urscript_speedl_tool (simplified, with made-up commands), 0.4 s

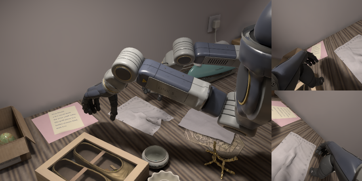R 56 511 839, -1 100 2, -66 -3 75, 54, tips 15 13 124, 21 81 125, 4 81 125, -12 82 122, -27 84 109. L -108 469 664, -3 100 2, 78 4 -63, 54, tips 15 -13 124, 21 -81 125, 4 -81 125, -12 -82 122, -27 -84 109. Camera 572, -1 51 86, 100 2 0

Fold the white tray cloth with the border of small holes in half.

right: speedl(in_tool([0.036, 0.019, 0.019, 0.00, 0.00, 0.00]), a=5)
right: rq_move(112)
right: set_thumb([0.000, 0.000, 0.000])
right: set_index([0.000, 0.000, 0.000])
right: set_middle([0.000, 0.000, 0.000])
right: set_ring([0.000, 0.000, 0.000])
right: set_little([0.000, 0.000, 0.000])
left: speedl(in_tool([-0.012, -0.009, 0.011, -0.01, 0.00, -0.02]), a=5)
left: rq_move(112)
left: set_thumb([0.000, 0.000, 0.000])
left: set_index([0.000, 0.000, 0.000])
left: set_middle([0.000, 0.000, 0.000])
left: set_ring([0.000, 0.000, 0.000])
left: set_little([0.000, 0.000, 0.000])
